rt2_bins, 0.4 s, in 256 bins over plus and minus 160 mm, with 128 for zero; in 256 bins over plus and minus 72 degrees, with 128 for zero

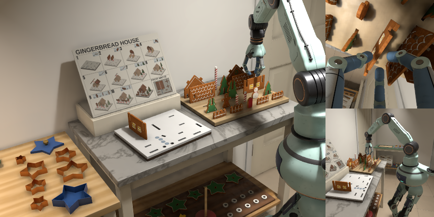R 218 -512 982, 0 0 -100, 73 -68 0, 28, tips 0 -22 146, 19 11 146, -19 11 146. Camera 101 1226 1628, 30 -85 -44, -95 -31 -5

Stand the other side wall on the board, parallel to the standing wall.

0 128 128 101 128 128 129 204 128 128 128 128 128 128 128 128 128
